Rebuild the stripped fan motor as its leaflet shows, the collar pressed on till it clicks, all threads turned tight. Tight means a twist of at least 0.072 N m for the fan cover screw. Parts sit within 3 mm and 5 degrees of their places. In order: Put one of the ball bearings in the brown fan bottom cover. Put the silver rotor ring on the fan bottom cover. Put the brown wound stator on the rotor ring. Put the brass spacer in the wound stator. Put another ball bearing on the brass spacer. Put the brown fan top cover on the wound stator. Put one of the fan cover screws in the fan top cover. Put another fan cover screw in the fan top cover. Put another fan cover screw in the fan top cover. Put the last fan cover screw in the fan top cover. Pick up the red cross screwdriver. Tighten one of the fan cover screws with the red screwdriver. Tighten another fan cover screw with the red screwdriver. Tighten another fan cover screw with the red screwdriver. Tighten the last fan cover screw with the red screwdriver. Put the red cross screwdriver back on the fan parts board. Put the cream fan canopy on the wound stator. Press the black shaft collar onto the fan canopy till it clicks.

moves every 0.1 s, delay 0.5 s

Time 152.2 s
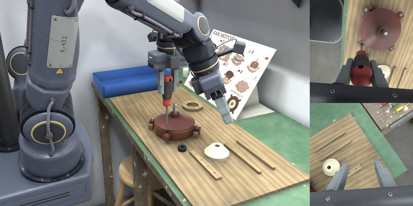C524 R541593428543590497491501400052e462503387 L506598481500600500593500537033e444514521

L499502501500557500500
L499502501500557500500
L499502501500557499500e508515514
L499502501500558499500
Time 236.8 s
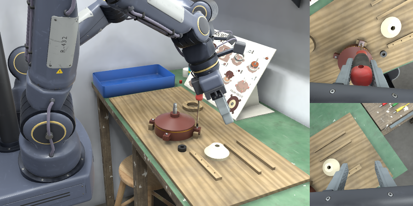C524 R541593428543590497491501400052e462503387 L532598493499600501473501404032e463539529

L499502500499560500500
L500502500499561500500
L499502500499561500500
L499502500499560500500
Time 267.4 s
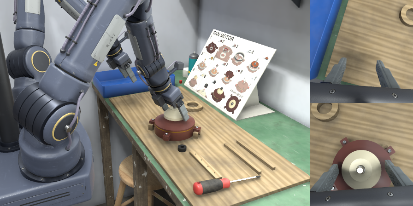C524 R515626501537588531563500423091e482514435 L472616561539588526554500416058e395507543

R500526459499517500464
R500533456500518500476
R500533458500517501500e496501518
R500529462500515501500e499504518
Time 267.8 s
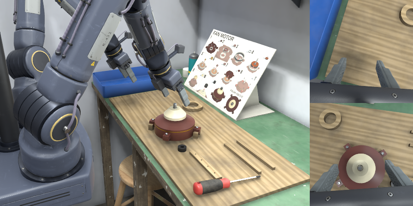C524 R515611499538588530561500421091e480509425 L472616561539588526554500416058e395507543

R499523470499512500500e503505514
R499515480499508500500
R499507490500504500500
R499502496
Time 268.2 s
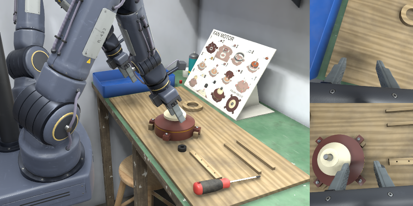C524 R515622481543588519540500408048e476507425 L472616561539588526555500416058e395507543

hold
hold
R504507500
R509515501
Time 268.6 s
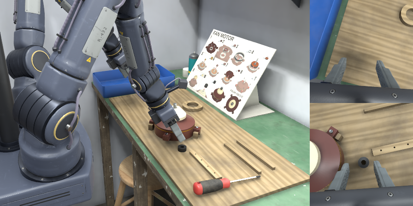C524 R516631470545589512525500403048e477509431 L472616561539588526555500416058e395507543

R510518501
R507517500
R503514500
R501511500
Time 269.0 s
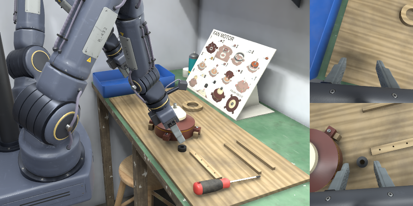C524 R516632470545588512525500403048e477509431 L472616561539588526554500416058e395507543

R500506500
hold
R499499499500501500500
hold
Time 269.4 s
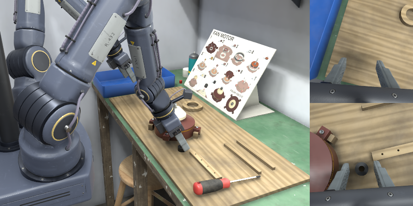C524 R520640470545589511525500403048e483514436 L472616561539588526554500416058e395507543

hold
hold
hold
R500499499
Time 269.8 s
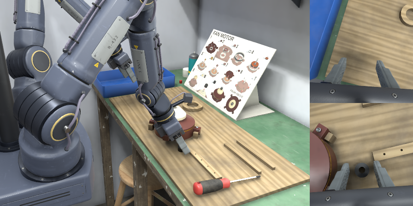C524 R520642471545589512525500403048e485517437 L472616561539588526554500416058e395507543

R500499498
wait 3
R500500499500500500460
R500500499500500500460
R500500499500500500460
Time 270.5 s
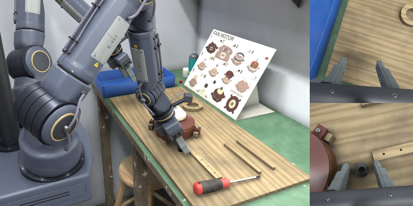C524 R520642470545589511524500403048e485517437 L472616561539588526554500416058e395507543

hold
R499499499500500500465
hold
hold
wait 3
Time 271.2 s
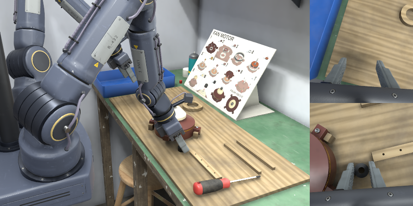C524 R520642470545589511524500403027e485517437 L472616561539588526554500416058e395507543

R499488500
R500474500
R499460502500499500500
R499452506500497500500
R496453519500491500500
R495459532500486500500
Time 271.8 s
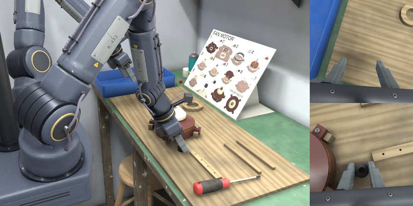C524 R520641470545589511524500403026e485517437 L472616561539588526554500416058e395507543

R494468543500481500500
R493474550500478500500
R493482547500479500500
R494488539500483500500
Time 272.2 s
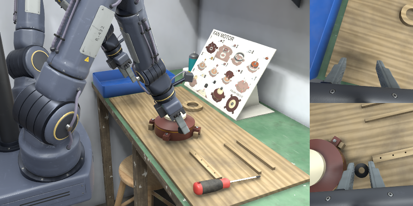C524 R520623473545588513528500404026e476507428 L472616561539588526554500416058e395507543

R496499523500490500500
R498509508501496500500
R499509500
hold
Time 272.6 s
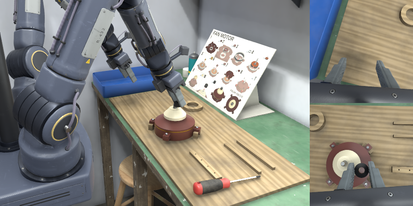C524 R517610492539589524554500416026e476506421 L472616561539588526555500416058e395507543

hold
hold
R500505499
R500510499
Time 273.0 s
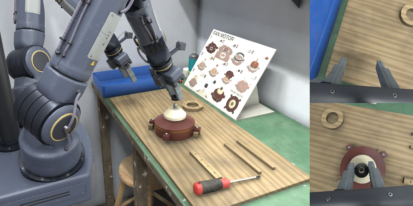C524 R515611501535589529564500423026e479509425 L472616561539588526554500416058e395507543

R499511499
R499509499500500499500
R500508499
R500508499
R500507499
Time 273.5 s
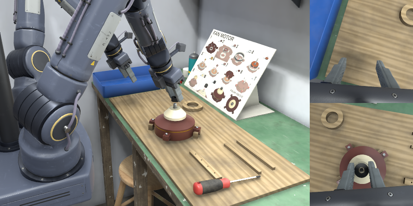C524 R515612501535589530564500423026e480509426 L472616561539588526554500416058e395507543

R500507499
R500510499
R500512498
hold
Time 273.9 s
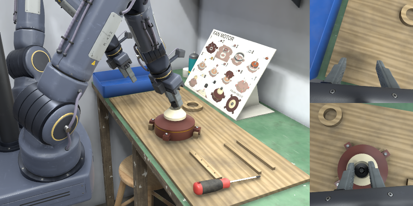C524 R515617501536588530564500423026e480510429 L472616561539588526555500416058e395507543

R500511498
hold
hold
R500506498
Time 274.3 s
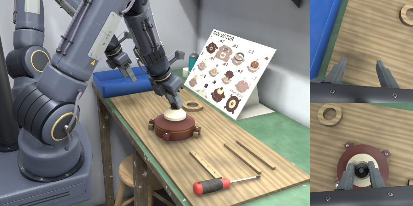C524 R515618501537588530564500423026e480510431 L472615561539588526555500416058e395507543

R500503498
R500500498
R500497498
hold
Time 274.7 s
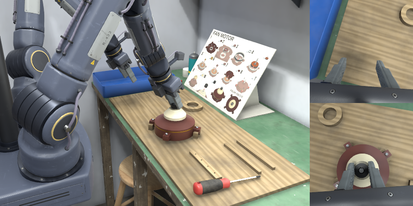C524 R515619501537588531564500424026e480511431 L472616561539588526554500416058e395507543

hold
hold
R500498498
R500499498499500500516
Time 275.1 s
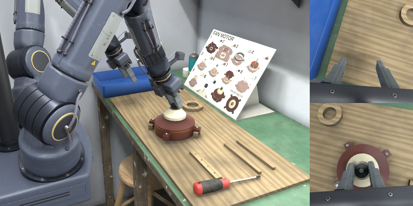C524 R515619501536588530564500423026e480511430 L472616561539588526554500416058e395507543

hold
hold
R499500498
hold
hold
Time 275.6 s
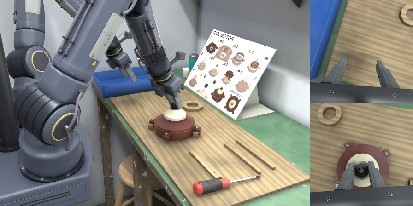C524 R515619501536588530564500423026e480511430 L472615561539588526555500416058e394507543

hold
hold
hold
hold
